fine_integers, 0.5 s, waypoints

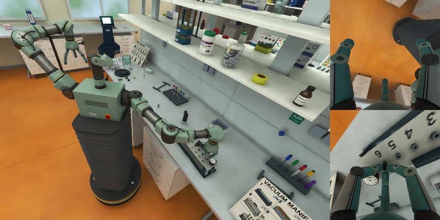R -167 -772 1031, -3 -8 -100, 88 -48 2, 10, tips 0 -14 145, 10 7 144, -10 7 144. L 319 319 1366, 0 0 -100, 0 -100 0, 142, tips 0 82 147, 71 -41 147, -71 -41 147. Base. Camera -778 -432 1903, 77 0 -64, 9 -99 11
-16688,-77204,103141,26565,15676,-965,953,0,-1414,14460,962,650,14390,-1033,712,14356,31889,31914,136642,-31415,-15,14,14210,0,8199,14658,7107,-4103,14654,-7108,-4102,14654,0,0,0

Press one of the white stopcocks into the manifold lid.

-11140,-76508,106477,26028,16367,-938,1881,0,-1761,14626,1486,853,14594,-1513,887,14650,31870,31955,136635,-31412,-17,10,14210,0,8201,14656,7110,-4105,14652,-7109,-4103,14653,4,-4,-1
